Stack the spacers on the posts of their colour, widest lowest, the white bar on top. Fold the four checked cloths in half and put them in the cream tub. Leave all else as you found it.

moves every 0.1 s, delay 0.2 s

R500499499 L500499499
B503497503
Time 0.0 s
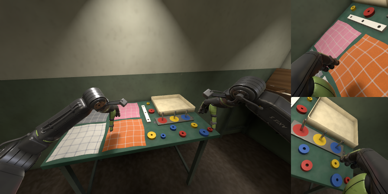C526 R579572350500600500505500600096t515488623i521606624m504606625r487607622l472604602e623562277 L460584361500600500496500400096t515512623i521394624m504394625r487393622l472396602e402572300

B512491511
B524482522
R502502503 B535474532
B543468539
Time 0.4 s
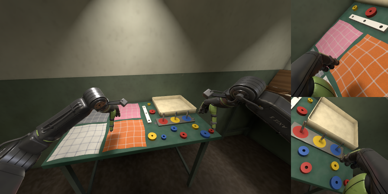C525 R580571350501600500505500600096t515488623i521606624m504606625r487607622l472604602e624562279 L461584362500600501496501400096t515512623i521394624m504394625r487393622l472396602e403572302

B547465542
B546466542
B542469539
B535474533
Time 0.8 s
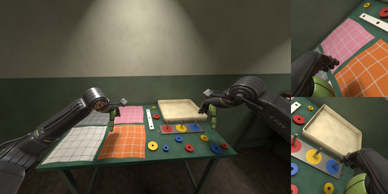C526 R579572350500600500505500600096t515488623i521606624m504606625r487607622l472604602e622562276 L460585361499600500496500400096t515512623i521394624m504394625r487393622l472396602e401572300

B526481525
B514489514
hold
hold
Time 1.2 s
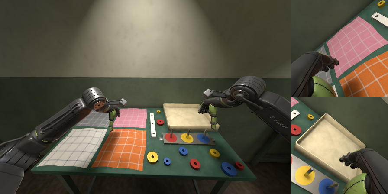C526 R579572349500600499505501600096t515488623i521606624m504606625r487607622l472604602e622562275 L460585360500600500496500400096t515512623i521394624m504394625r487393622l472396602e400572298

hold
L500500501
hold
hold
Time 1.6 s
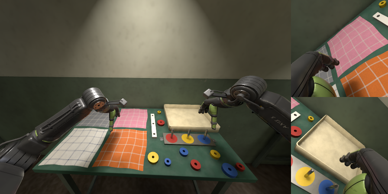C526 R580571350500600500505500600096t515488623i521606624m504606625r487607622l472604602e623562277 L460584361500600500496500400096t515512623i521394624m504394625r487393622l472396602e402572301

hold
hold
hold
hold
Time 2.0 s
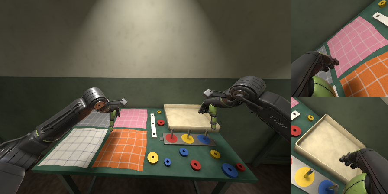C526 R579572349500600500505500600096t515488623i521606624m504606625r487607622l472604602e623562277 L460584361500600500496500400096t515512623i521394624m504394625r487393622l472396602e402572300

hold
Ri501500500r500492501l500499501
Ri502500500m501500500r500462496l502480507
Rm502500500r502437471l505448498
Ri502500500m502500500r502446450l507437471
Rr502473451l505458452
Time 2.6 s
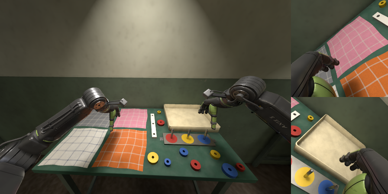C526 R579572349500600500505500600096t515488623i522605624m504606625r487581621l473592607e623562277 L460584361500600500496500400096t515512623i521394624m504394625r487393622l472396602e402572300

Rr501495473l502486464
Rl500500482
Rr500501497l500501495
R501501496t500511501i500485501m500488500l501501496
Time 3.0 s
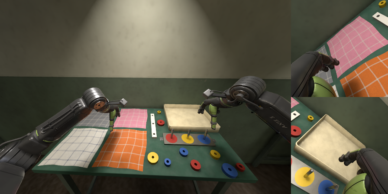C526 R579572349500600500505500600096t515488623i524605624m506606625r490540568l478538564e623562277 L460584361500600500496500400096t515512623i521394624m504394625r487393622l472396602e402572300

R505505490t500512501r500500499
R509509484t500513501i500489500m500488500
R512512480t500505500m500495500
R515515476t500504500i500498500m500498500
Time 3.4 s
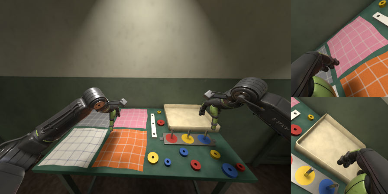C526 R581573347500600500505500600080t515498624i524591626m506596625r490540566l479539560e626563272 L460584361500600500496500400096t515512623i521394624m504394625r487393622l472396602e402572300

R516517473t500511501i500495501m500495500r500501498l500500498
R517518470t500501500i500501500m500498500r500500499l500499500
R519520469i500502500l500500501
R519521469r500500501l500500501
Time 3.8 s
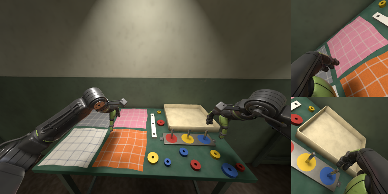C526 R588582335500600500505500600066t515508625i524588626m506590625r490540565l479539559e633563256 L460584361500600500496500400096t515512623i521394624m504394625r487393622l472396602e401572300

R519521469
R516523472
R513527477
R509530484
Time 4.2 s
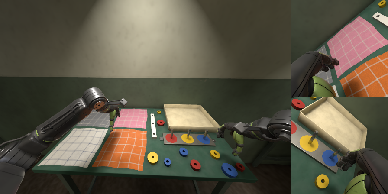C526 R596590324500600500505500600072t515503624i524591626m506590625r490540566l479539560e636556235 L460584361500600500496500400096t515512623i521394624m504394625r487393622l472396602e401572300

R505530491500499501500
R501527496
R500522498500500500500
R499514499
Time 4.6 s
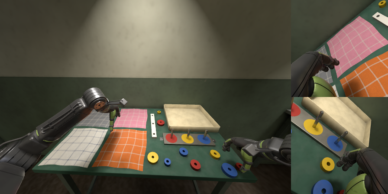C526 R599604318499600500504500600072t515503624i524591626m506590625r490540566l479539560e636551227 L460584361500600500496500400096t515512623i521394624m504394625r487393622l472396602e402572301

R499506499
hold
hold
hold
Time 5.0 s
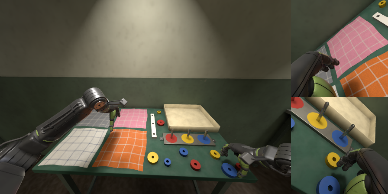C526 R599609318500600500504500600072t515503624i524591626m506590625r490540566l479539560e636551227 L460584361500600500496500400096t515512623i521394624m504394625r487393622l472396602e402572301

hold
R499498499
R499497499
R499497499
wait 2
R501503499
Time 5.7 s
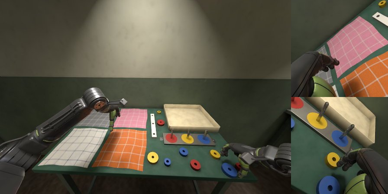C526 R599609318500600500504500600072t515503624i524591626m506590625r490540566l479539560e636551227 L460584361500600500496500400096t515512623i521394624m504394625r487393622l472396602e402572301

R502509498
R503513498
R502515499
R501514499
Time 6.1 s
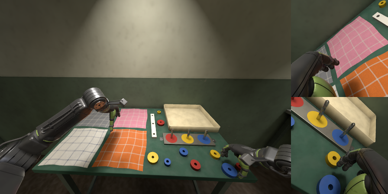C526 R600611317500600500504500600072t515503624i524591626m506590625r490540566l479539560e636551227 L460584361500600500496500400096t515512623i521394624m504394625r487393622l472396602e402572301

R500511499
R499505499
R499501499
hold
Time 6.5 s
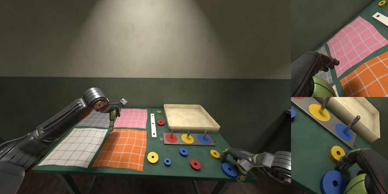C526 R601617317500600500504500600072t515503624i524591626m506590625r490540566l479539560e636552228 L460584361500600500496500400096t515512623i521394624m504394625r487393622l472396602e402572301

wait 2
R499500499
R499502499
R499503499
R500503500
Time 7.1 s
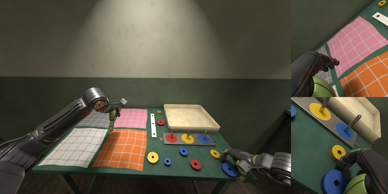C526 R601618317500600500504500600072t515503624i524591626m506590625r490540566l479539560e636552228 L460584361500600500496500400096t515512623i521394624m504394625r487393622l472396602e402572301

R500503500
R499504499
R499504499
R499498499
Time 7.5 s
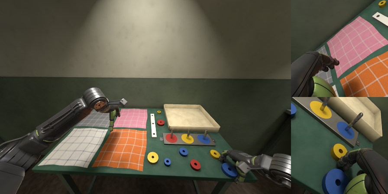C526 R601619317500600500504500600072t515503624i524591626m506590625r490540566l479539560e636552228 L460584361500600500496500400096t515512623i521394624m504394625r487393622l472396602e402572301

Rm501502501
hold
Rm501500500
R499499499
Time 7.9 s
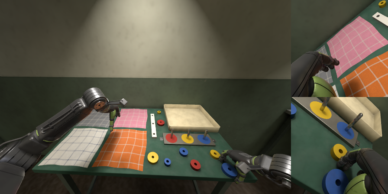C526 R601619317500600500504500600073t515503624i524591626m506591625r490540566l479539560e636552228 L460584361500600500496500400096t515512623i521394624m504394625r487393622l472396602e402572301

Rm500500499
R499499499t500505500i500496500m500495500
hold
R499498499t500505500i500496500m500495500
Rt500505500i500496500m500495500
Rt500504500i500496500m500495500
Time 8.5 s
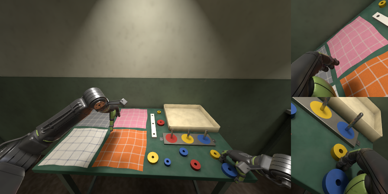C526 R601619317500600500504500600065t515507624i524587626m507587625r490540566l479539560e636552228 L460584361500600500496500400096t515512623i521394624m504394625r487393622l472396602e402572301

Rt500504500i500496500m500495500
Rt500504500i500496500m500495500
Rt500504500i500495500m500495500
Rt500499500i500495500m500495500
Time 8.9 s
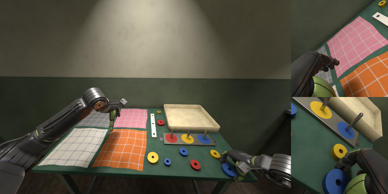C526 R601619317500600500504500600055t515511624i524583626m507581625r490540566l479539560e636552228 L460584361500600500496500400096t515512623i521394624m504394625r487393622l472396602e402572301

Ri500495500m499500500
Rt500502500i500499500m500499500
Rt500512499i500497499m500496499r500500498l500500499
Rt501520498i499494499m500492498r500500497l501500497
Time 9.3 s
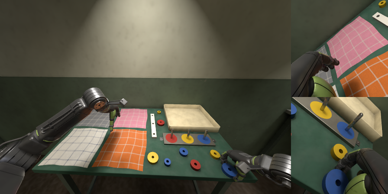C526 R601619317500600500504500600052t515511624i524578626m506579625r490540566l479539560e636552228 L460584361500600500496500400096t515512623i521394624m504394625r487393622l472396602e402572300

Rt501522497i499491499m500490498
Rr500500497l501501497
Rt501521496i499489498m500488497r500500497l501501497
hold
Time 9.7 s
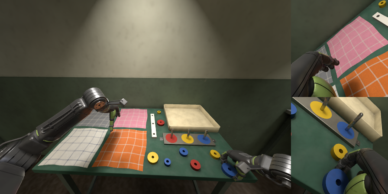C526 R601619317500600500504500600049t515514624i524578625m507578625r490540563l479539557e636552228 L460584361500600500496500400096t515512623i521394624m504394625r487393622l472396602e402572301

Rr500500497l500500498
hold
Ri499490499r500501497l500500498
hold
R499496499
R499490499t502521496r500501498l500501499
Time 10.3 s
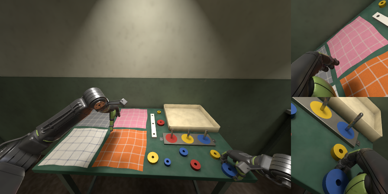C526 R601619317500600500504500600048t515514624i524577625m507578625r490541558l479540553e636552228 L460584361500600500496500400096t515512623i521394624m504394625r487393622l472396602e402572301

R499484500
R499479502
R499476505r499501499l500501499
R498475511
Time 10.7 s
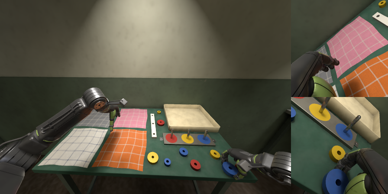C526 R601615317500600500504500600048t515514624i524577625m507578625r490542556l478541552e636551228 L460584361500600500496500400096t515512623i521394624m504394625r487393622l472396602e401572301

R496476517
R495477523
R495478527
R495478529
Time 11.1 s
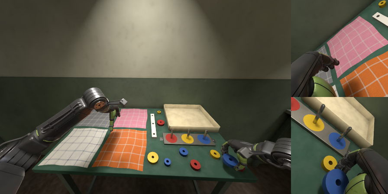C526 R600605323500600500504500600048t515514624i524577625m507578625r490542556l478542551e637556234 L460584361500600500496500400096t515512623i521394624m504394625r487393622l472396602e402572301

R494479529
R494481530500500499500
R494483531
R494487532
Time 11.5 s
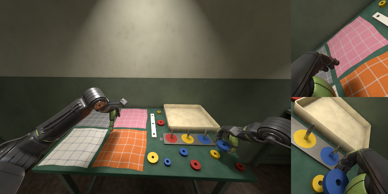C526 R598596336499600500504500600048t515514624i524577625m507578625r490542556l478542551e634564249 L460584361500600500496500400096t515512623i521394624m504394625r487393622l472396602e401572300

R494492532
R494496530
R495499527
R495502523
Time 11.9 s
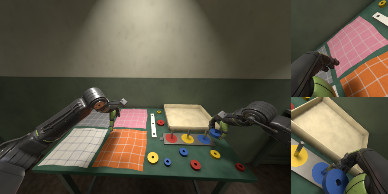C526 R596592350500600499504501600048t515514624i524577625m507578625r490542556l478542551e629569264 L460584361500600500496500400096t515512623i521394624m504394625r487393622l472396602e401572300

R496505518
R497509509
R499510503
hold
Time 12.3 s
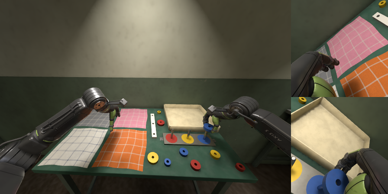C526 R594594360500600499504501600048t515514624i524577625m507578625r490542556l478542551e625571271 L460584361500600500496500400096t515512623i521394624m504394625r487393622l472396602e402572300

R500500499
hold
hold
R499499499
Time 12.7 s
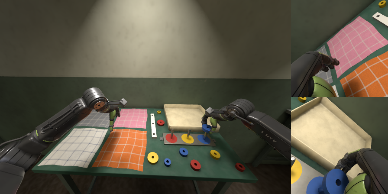C526 R594597360500600500504500600048t515514624i524577625m507578625r490542556l478542551e625572271 L460584361500600500496500400096t515512623i521394624m504394625r487393622l472396602e401572300

R500500498501500500500
R500502497
R500503498
R499504499
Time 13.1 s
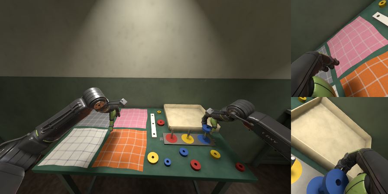C526 R595598360500600500504500600048t515514624i524577625m507578625r490542556l478542551e626572270 L460584361500600500496500400096t515512623i521394624m504394625r487393622l472396602e401572300

R499504499
R500504499
R500504499
R500504499
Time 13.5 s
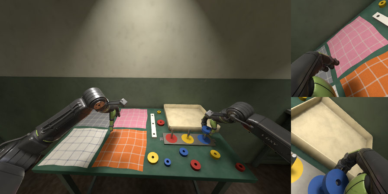C526 R595600360500600500504500600048t515514624i524577625m507578625r490542556l478542551e626573269 L460584361500600500496500400096t515512623i521394624m504394625r487393622l472396602e401572300

R499504499t503521496m499489497r500501500
R499504499
R499504499
R499504499
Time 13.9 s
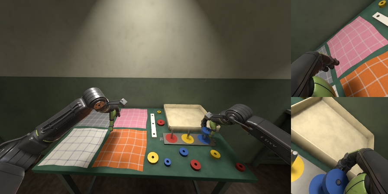C526 R595603360500600500504500600048t516514624i524577626m506578625r490543556l478542551e626573269 L460584361500600500496500400096t515512623i521394624m504394625r487393622l472396602e401572300

R499504499
R499504499
R499504499t501521496
R499504499
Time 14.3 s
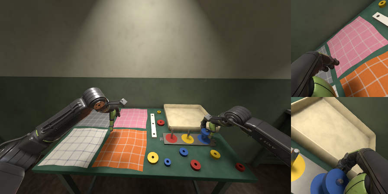C526 R595605360500600500504500600048t517514624i524578626m506578625r490543556l478542551e626574268 L460584361500600500496500400096t515512623i521394624m504394625r487393622l472396602e401572300

R499504499
R500504499
R500504499
R499504499t500521496
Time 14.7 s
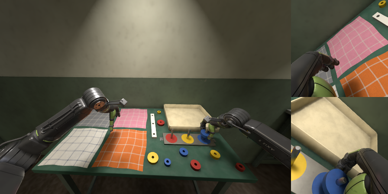C526 R595607360500600500504500600048t516514624i524578626m506578625r490543556l478542551e626575268 L460584361500600500496500400096t515512623i521394624m504394625r487393622l472396602e401572300

R499504499
R499504499
R499504499
R500504499
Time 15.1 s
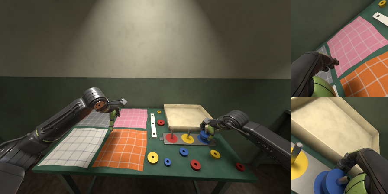C526 R595610360500600500504500600048t516514624i524577626m506578625r490543556l478542551e626576267 L460584361500600500496500400096t515512623i521394624m504394625r487393622l472396602e401572300

R500504499
R499504499
R499504499
R499504499
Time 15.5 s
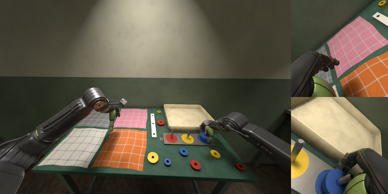C526 R595613360500600500504500600048t515514624i524577626m506578625r490543556l478542551e626576267 L460584361500600500496500400096t515512623i521394624m504394625r487393622l472396602e401572300

R500504499
R500504500
R499504500
R499504499
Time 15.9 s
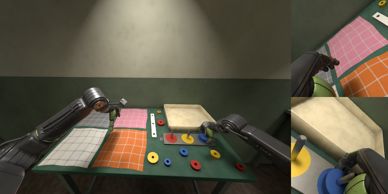C526 R595615360500600500504500600048t515514624i524577626m506578625r490543556l478542551e626577267 L460584361500600500496500400096t515512623i521394624m504394625r487393622l472396602e401572300

R499504499
R500504499
R500505499
R500498499
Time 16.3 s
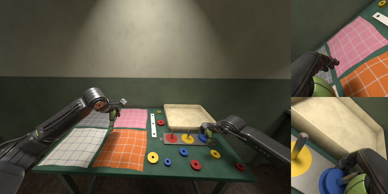C526 R595616360500600501504499600048t515514624i524577625m506577625r490543556l478542551e626578267 L460584361500600500496500400096t515512623i521394624m504394625r487393622l472396602e402572300

hold
hold
hold
hold
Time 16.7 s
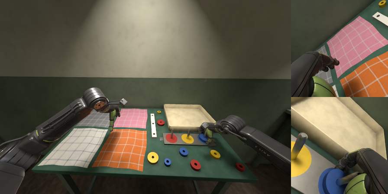C526 R595616360500600500504500600048t515514624i524577625m506577625r490543556l478542551e626578267 L460585361500600500496500400096t515512623i521394624m504394625r487393622l472396602e402572300

R499499499
Rt500513499i499494499m500493499
Rt500502500i500499500m500499500
Rt500498500i500502500m500502500
Rt500497500i500504500m500504500
Rt500493500i500509500m500508500r500499501l500499501
Rt500492500i500509500m500509500r500499502
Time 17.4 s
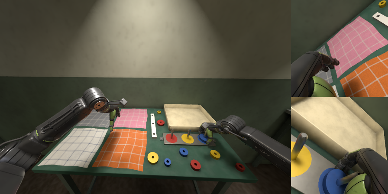C526 R595616360500600500504500600053t515511624i524579625m506580625r490543556l478542551e626578267 L460584361500600500496500400096t515512623i521394624m504394625r487393622l472396602e402572300

Rt500495500m500506500r500498506l501498505
Rt500499500m500504500r500499504l501499503
R500496499m500501500r500499507l501499503
R500490499l500499504
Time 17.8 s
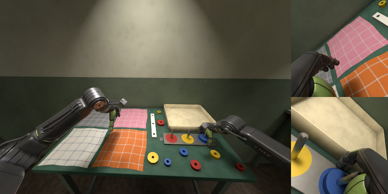C526 R595616360500600500504500600068t515505624i524588626m506588625r490541561l478540555e626578267 L460584361500600500496500400096t515512623i521394624m504394625r487393622l472396602e401572300

R500482499r500499504
R499475499500501500500r500500502l500500503
R499471499
R499471499l501500501
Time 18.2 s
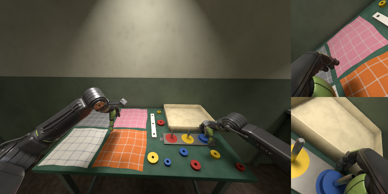C526 R595610360500600500505500600067t515506624i524588626m506588625r490540566l478539559e626576267 L460584361500600500496500400096t515512623i521394624m504394625r487393622l472396602e401572300

R499473499
R500477499
R500483499
R499491499
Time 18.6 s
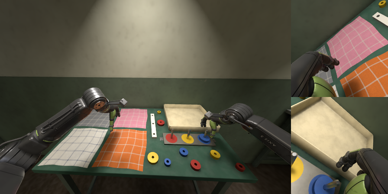C526 R595599360500600500505500600067t515506624i524588626m506588625r490540566l479539559e626572269 L460584361500600500496500400096t515512623i521394624m504394625r487393622l472396602e402572300

R499496500
hold
hold
R492499495t500506500i500495500m500495500
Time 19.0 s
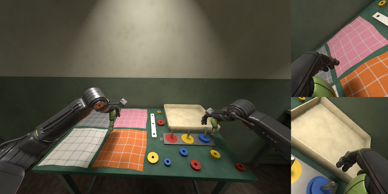C526 R595597360500600500505500600067t515506624i524588626m506588625r490540566l479539559e625571270 L460584361500600500496500400096t515512623i521394624m504394625r487393622l472396602e401572300

R485498491
R479498487m500495500
R474498485t500503500m500499500
R469498483t501509500i499496500m500496500r500500498l500500499
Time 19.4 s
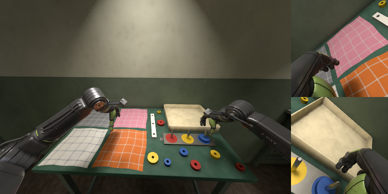C526 R589597357500600500505500600058t515511624i524584626m506584625r490540566l479539559e625572270 L460584361500600500496500400096t515512623i521394624m504394625r487393622l472396602e401572300

R466497481t500503500i499498500m500498500r500500499l500501500
R464497480t500498500i500499500m500499500r500500501l500500501
R462497479r500500501l500500501
R462498479499499500500
